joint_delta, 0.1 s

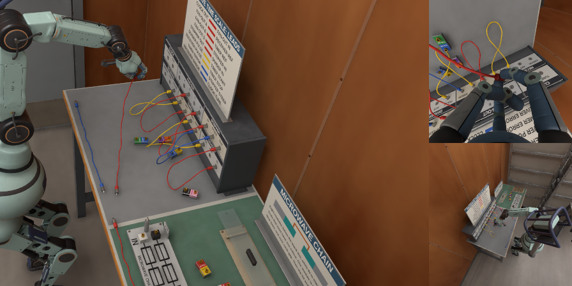R joints -10 -10 112 14 42 -42, 437 118 243, 41 26 -87, 62 62 47, 17, tips 0 28 100, 11 1 142, -11 1 143. Torso joints 218. Base. Camera -18 -1400 1418, 36 64 -68, 92 -36 16

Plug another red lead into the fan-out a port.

R504530453457492614497t500500500i480498488m519497489 B500500500
